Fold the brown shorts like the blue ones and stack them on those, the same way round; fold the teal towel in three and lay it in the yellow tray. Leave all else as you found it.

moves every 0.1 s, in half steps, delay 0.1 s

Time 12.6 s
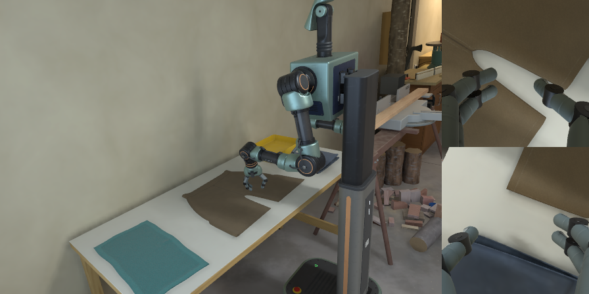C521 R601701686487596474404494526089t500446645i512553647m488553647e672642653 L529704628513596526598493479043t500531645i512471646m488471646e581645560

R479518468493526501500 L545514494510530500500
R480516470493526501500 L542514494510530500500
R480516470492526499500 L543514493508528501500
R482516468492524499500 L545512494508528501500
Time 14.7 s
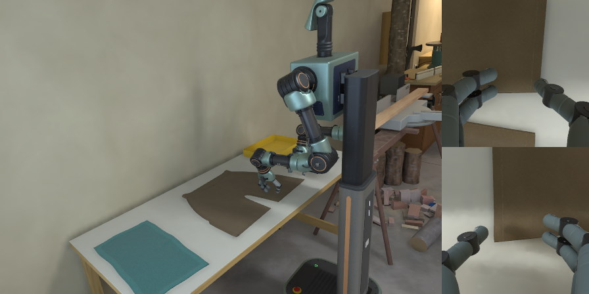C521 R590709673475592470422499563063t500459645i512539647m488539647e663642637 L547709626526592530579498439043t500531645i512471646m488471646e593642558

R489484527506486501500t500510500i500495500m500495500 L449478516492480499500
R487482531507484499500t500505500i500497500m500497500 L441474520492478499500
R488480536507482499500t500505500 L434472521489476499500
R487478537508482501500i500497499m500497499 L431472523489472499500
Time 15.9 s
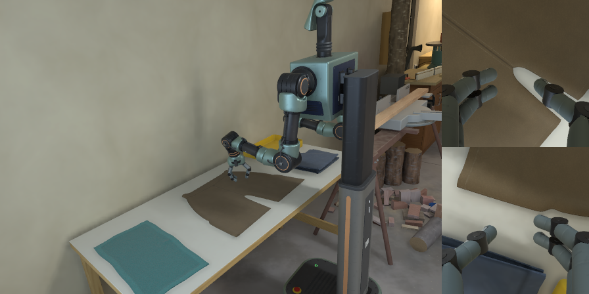C521 R581697695485597479404491526044t500469645i512530647m488530647e650647654 L508693641514597519599487492043t500531645i512471646m488471646e560647577

R482482528508480501500 L461478525490472500500
R481482531508480501500 L464480525489472499500
R480482529510480500500 L466484525490472500500
R480484529510480500500 L468484527493472501500
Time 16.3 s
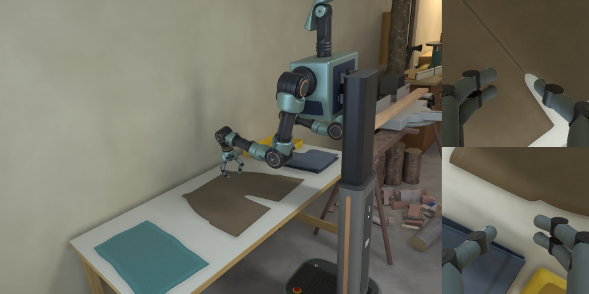C521 R577693702488598484401489512044t500469645i512530647m488530647e644647659 L499689646512598514598486514043t500531645i512471646m488471646e553645586

R480484527508480501500 L469484525494470502500
R480484527507480499500 L471482524494470502500
R480484527506480498500 L475484526496472501500
R480484527506480498500 L475484529496470501500
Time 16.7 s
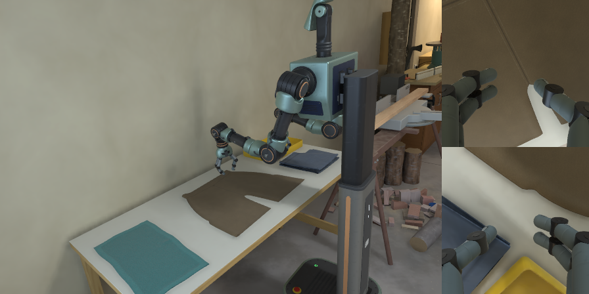C521 R572690709490599488401490496044t500469645i512530647m488530647e638647663 L492686652508599511593489536043t500531645i512471646m488471646e547642593

R479486525506480498500 L476486528494470502500
R479486525506480498500 L476484528494470502500
R479486525506480498500 L480484527496472501500
R479488525506480498500 L483486527496472501500
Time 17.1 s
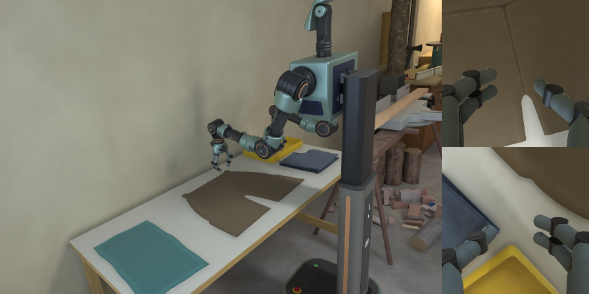C521 R568688715494599491402492481044t500469645i512530647m488530647e631646668 L487683658505600508582491556043t500531645i512471646m488471646e543639600

R479486525506480498500 L485488528494470502500
R479488525506480498500 L486488530494470502500
R478488523507478499500 L490488529495470504500
R478488523507478499500 L491488530497470503500
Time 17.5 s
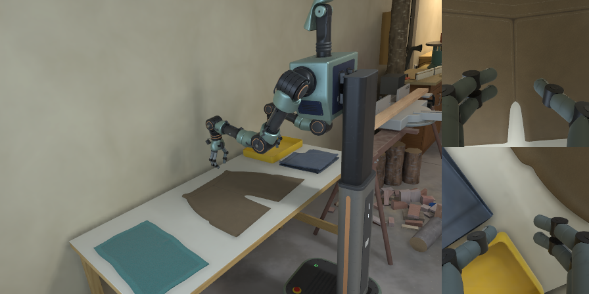C521 R563685720497600494406495466044t500469645i512530647m488530647e624644672 L483681665503600505568494573043t500531645i512471646m488471646e540634607

R480488519506482498500 L493490526496474501500
R481490518506484498500 L496492524496476501500
R483492514506484498500 L499494521496478501500
R486494511504486499500 L501494517497482503500
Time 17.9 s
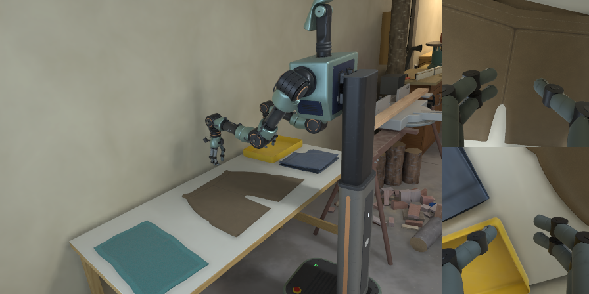C521 R558684725499600498412498453044t500469645i512530647m488530647e619642675 L482680671501600502553498585043t500531645i512471646m488471646e538630613

R489494509503490500500 L503494513498486501500
R492494506502492499500 L503496510498488501500
R495496504 L502496506498492501500
R498498501502498499500 L503498503500496500500
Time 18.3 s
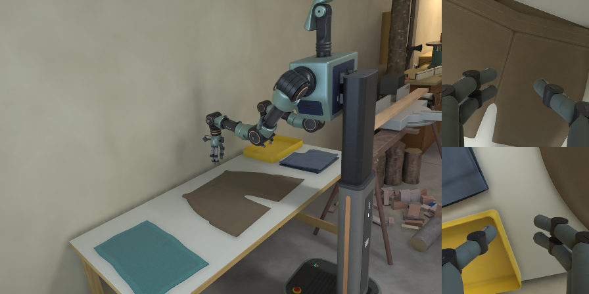C521 R556683727500600500416500446044t500469645i512530647m488530647e616640676 L482679674500600500544500590043t500531645i512471646m488471646e537628616

hold
hold
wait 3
R503496497 L502496496
hold
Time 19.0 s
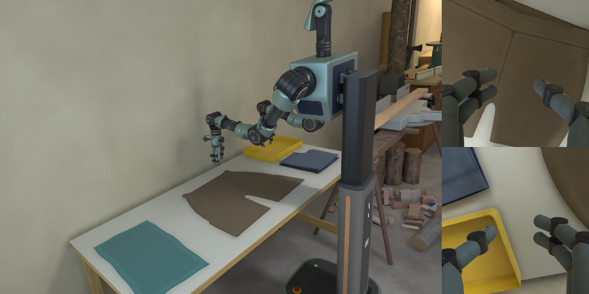C521 R556683727500600500416501446044t500469645i512530647m488530647e615640676 L482679674500600500543500590043t500531645i512471646m488471646e537627617

hold
hold
B499502500
B498506502
B495513504
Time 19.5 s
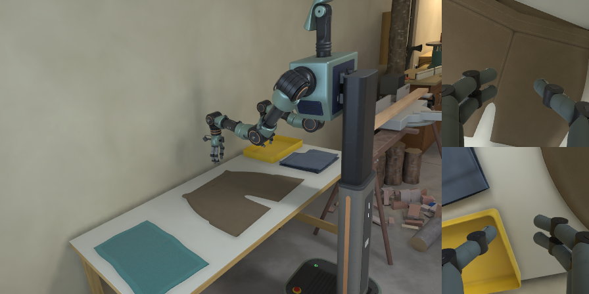C521 R556683727500600500416500446044t500469645i512530647m488530647e615640676 L482679674500600500543500590043t500531645i512471646m488471646e537627616

B491520506
B488528508
B485534510
B483539512
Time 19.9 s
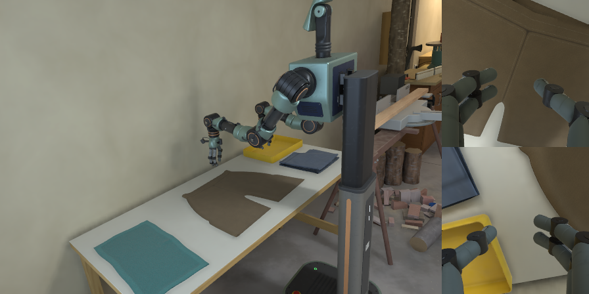C521 R551683718500600500417500445044t500469645i512530647m488530647e611640668 L478679664500600500541500591043t500531645i512471646m488471646e535628606

B480545514
B478549515
B476554516
B475557517
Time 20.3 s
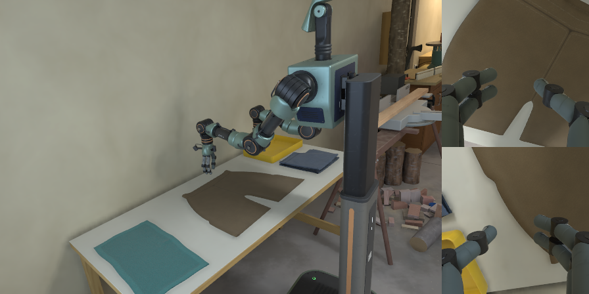C521 R541683696500600500419500441044t500469645i512530647m488530647e603640648 L470679638500600500538500593043t500531645i512471646m488471646e529627583

B473561519
B471565520
B470567520
R501496494 B470567520
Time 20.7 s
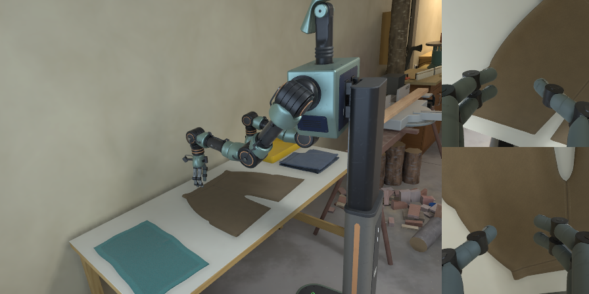C521 R528683664500600500422500437044t500469645i512530647m488530647e593640620 L461679603500600500532500595043t500531645i512471646m488471646e522627551

B471565520
B470567520
B471565520
B472562519
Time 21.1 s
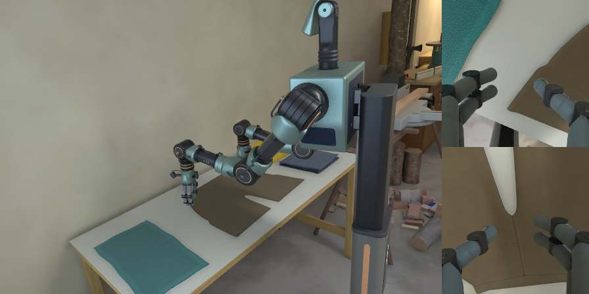C521 R515683628500600500426501432044t500469645i512530647m488530647e583640588 L452679563500600500527500596043t500531645i512471646m488471646e517627515

B473560518
B475556517
B477553516
B479549515
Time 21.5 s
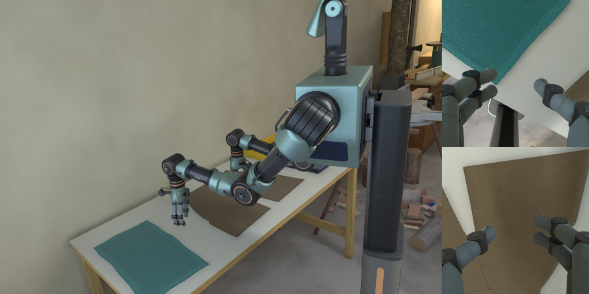C521 R506682594500600501430501428044t500469645i512530647m488530647e576640559 L447679526500600501521499598043t500531645i512471646m488471646e514627483

B481544513
B483538512
B486532510
B489525508
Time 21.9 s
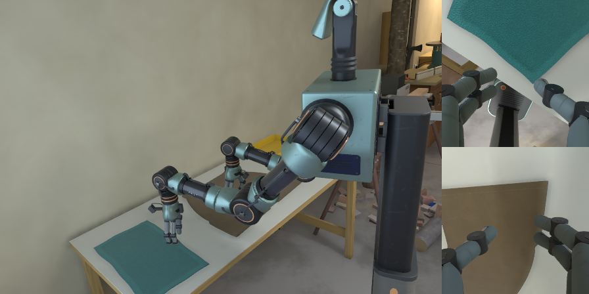C521 R501682570501600501433501426044t500469645i512530647m488530647e571640537 L444679499500600501517499598043t500531645i512471646m488471646e512627459

B492517505
B495511503
R502500506498500501500
hold
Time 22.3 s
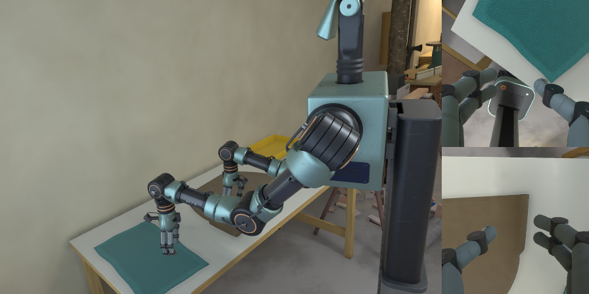C521 R499682559500600501434501425044t500469645i512530647m488530647e570640527 L443679487500600501516499599043t500531645i512471646m488471646e512627448

hold
hold
hold
hold
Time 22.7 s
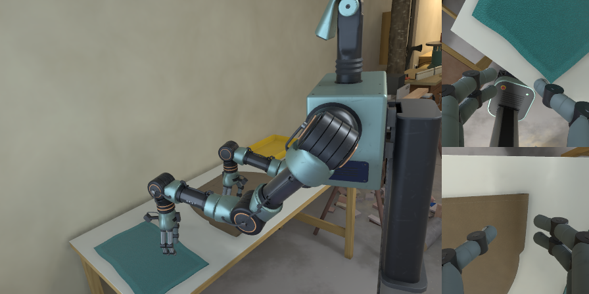C521 R498683560500600500434500425044t500469645i512530647m488530647e570640527 L443679488500600500516500599043t500531645i512471646m488471646e512627448

hold
hold
hold
hold
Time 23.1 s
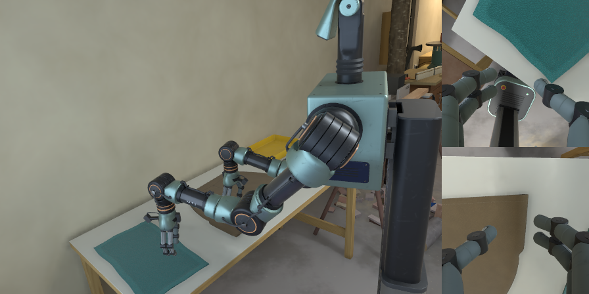C521 R499682559500600500434500424044t500469645i512530647m488530647e570640527 L443679487500600500516500599043t500531645i512471646m488471646e512627448

hold
R503506497e497508503 L503506497e497506500
R503522497e497522503 L503522497e497522500
R502538499e497536503 L502538499e496534501
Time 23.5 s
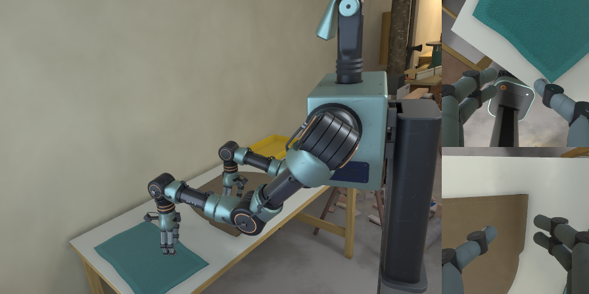C521 R499683559500600500434500425044t500469645i512530647m488530647e570641527 L443679488500600500516500599043t500531645i512471646m488471646e512628448

R500548500e498542501 L502548499e496540501
R500550500e500542503 L502548499e497540500
R503544500e498540501 L502544499e497538500
R504538499e498540501 L502540499e496538501
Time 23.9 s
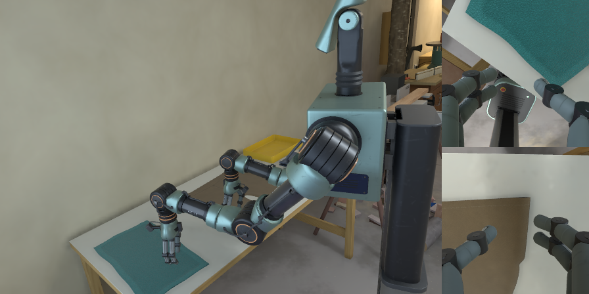C521 R498693559500600500434500425044t500469645i512530647m488530647e570649527 L443689488500600500516500599043t500531645i512471646m488471646e512636448

R503536497e497540503 L502536499e496538501
R502540499e497540503 L503538497e497540500
R500534500e496538501 L502534499e498538501
R500520500e494534502 L503522500e497534503
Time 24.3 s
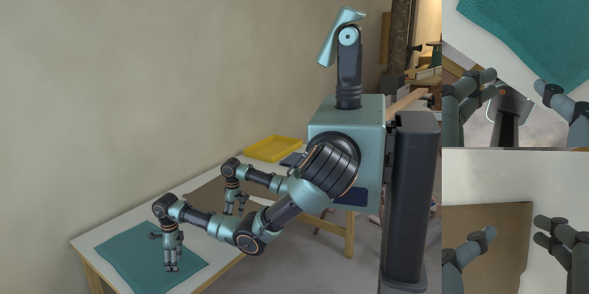C521 R499702559500600500434500424044t500469645i512530647m488530647e571658527 L443698487500600500516500599043t500531645i512471646m488471646e512645448

R502504499
hold
hold
L503500497
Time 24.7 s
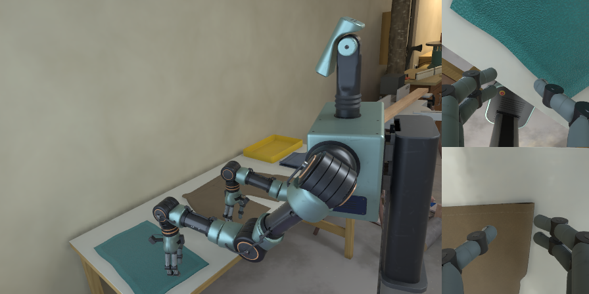C521 R499705559500600500434500425044t500469645i512530647m488530647e570663527 L443701488500600500516500599043t500531645i512471646m488471646e512650448

hold
hold
R500502500
R501506502
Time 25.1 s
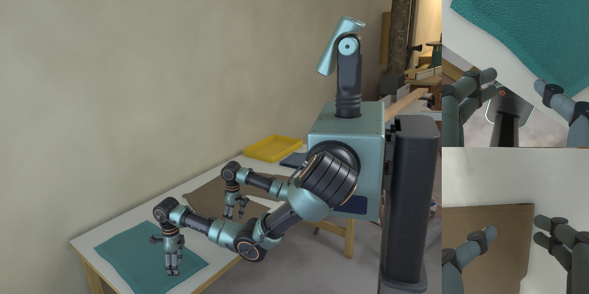C521 R499705559500600500434500425044t500469645i512530647m488530647e570663527 L443701488500600500516500599043t500531645i512471646m488471646e513650448

R501510502
R500512503
R500516503
R500516503
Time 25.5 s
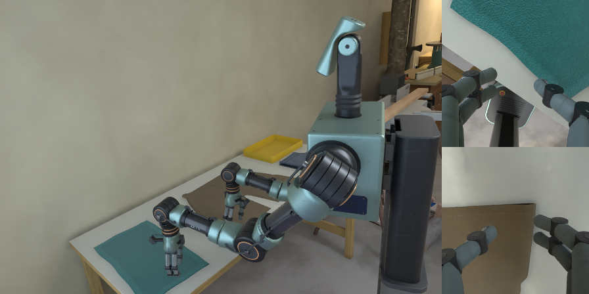C521 R498707560500600500434500425044t500469645i512530647m488530647e570663528 L443701487500600500516500599043t500531645i512471646m488471646e512650448

R500516503
R500516503
R501516502
R500516500
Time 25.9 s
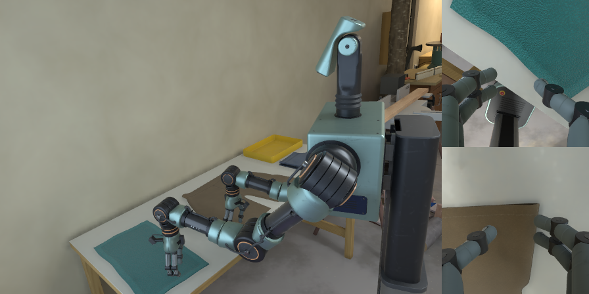C521 R498711561500600500434500425044t500469645i512530647m488530647e571663529 L443701487500600500516500599043t500531645i512471646m488471646e512650448

R502518499
R502518499
R503518500
R503516500
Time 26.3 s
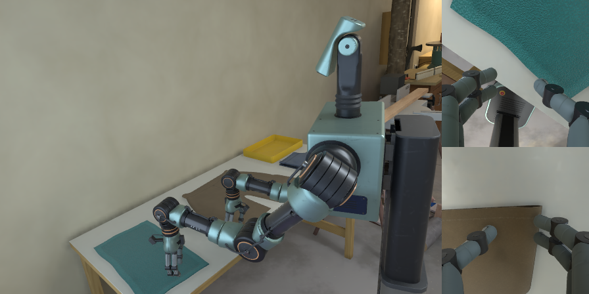C521 R498715561500600500434500425044t500469645i512530647m488530647e571663529 L443701487500600500516500599043t500531645i512471646m488471646e513650448

R502514499
R502512499
R502508499
hold
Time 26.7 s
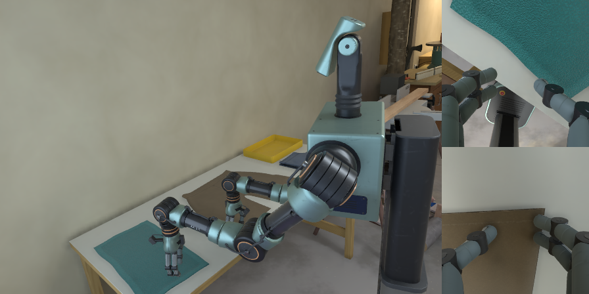C521 R498719561500600500434500424044t500469645i512530647m488530647e571663529 L443701487500600500516500599043t500531645i512471646m488471646e513650448

R502502499
Ri500501500m500501500
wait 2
R502506499
R502508499
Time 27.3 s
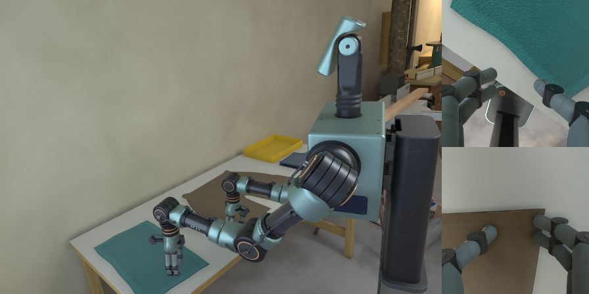C521 R498719561500600500434500425044t500469645i512529646m488529646e571663529 L443701487500600500516500599043t500531645i512471646m488471646e512650448

Ri500502501m500502501
hold
hold
R504508502t500505501i500496501m500496501
R505508503t500505500m500496500
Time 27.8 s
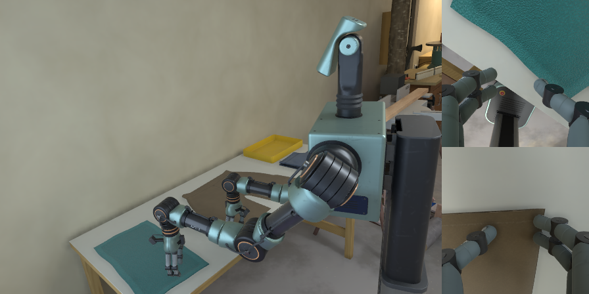C521 R498719561500600500434500424044t500469645i512529646m488529646e571663529 L443701487500600500516500599043t500531645i512471646m488471646e512650448

R507508505t500505500i500495500m500495500
R508508504t500506500i500495500m500495500
R509508505i500495500m500495500
R509508505t500505500i500495500m500495500
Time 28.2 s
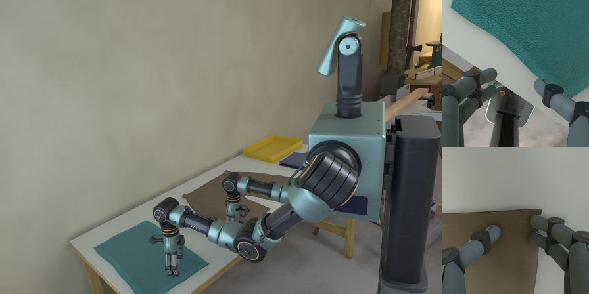C521 R498719562499600500434500425034t500474646i512525646m488525647e572663530 L443701487500600500516500599043t500531645i512471646m488471646e512650448

R508508504t500505500i500495500m500495500
R508508504t500505500i500496500m500495500
R508508504t500505500i500496500m500495500
R508508504t500505500i500496500m500495500
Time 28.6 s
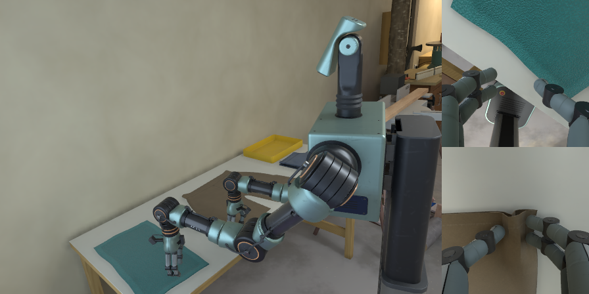C521 R499719563500600501434500425023t500479645i512520646m488519646e572663531 L443701487500600500516500599043t500531645i512471646m488471646e512650448

R507508502t500505500i500496500m500495500
R507508502t500504500i500496500m500496500
R507508502t500504500i500496500m500496500
R508508504t500504500m500496500
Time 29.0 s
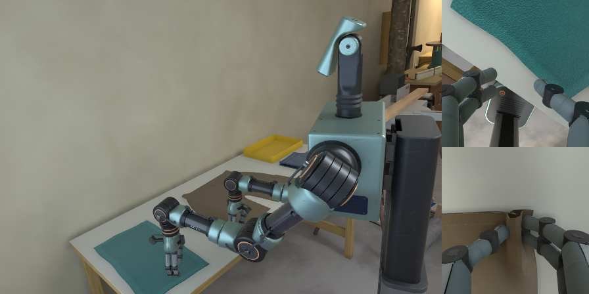C521 R500719564500600501434500425014t500484645i512515646m488515646e573663531 L443701487500600500516500599043t500531645i512471646m488471646e512650448

R508508504t500504500i500496500m500496500
R508508504t500504500m500495500
Rt500504500i500496500
Rt500499500i500496500m500500499
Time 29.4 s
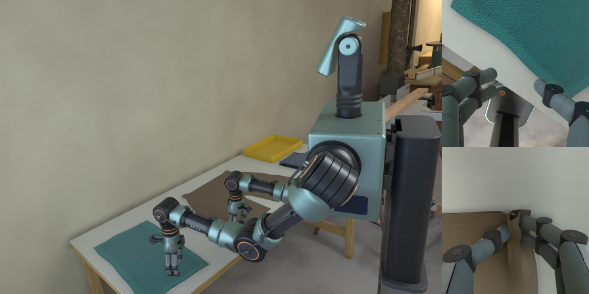C521 R501719565499600500434500425009t500487645i512513646m488513647e574664532 L443701487500600500516500599043t500531645i512471646m488471646e512650448

Ri500495500
Ri500495500
Ri500498500
Rt500511495i500493496m500492497
Rt500523488i500484492m500483493
